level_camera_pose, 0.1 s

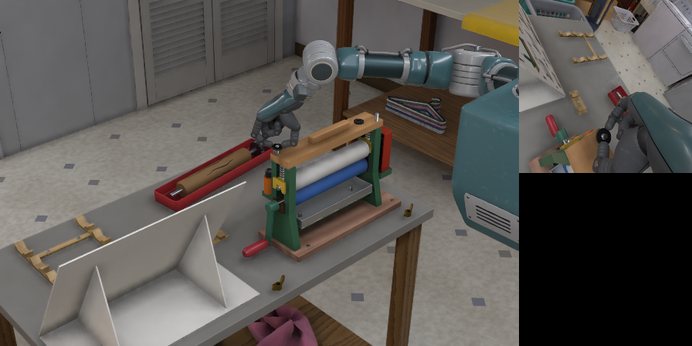R 33 866 1555, 9 99 -6, -95 10 28, 9, tips 16 29 107, 18 62 107, 6 44 65, -10 42 57, -22 41 52. Base. Camera 1116, 0 51 86, 100 1 0
R508716639509599494405510528009t500500500i500500500m500500500r500500500l500500500 B500500500

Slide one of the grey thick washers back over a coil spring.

R508719639509599494405510528005t499502499i501496499l501500500
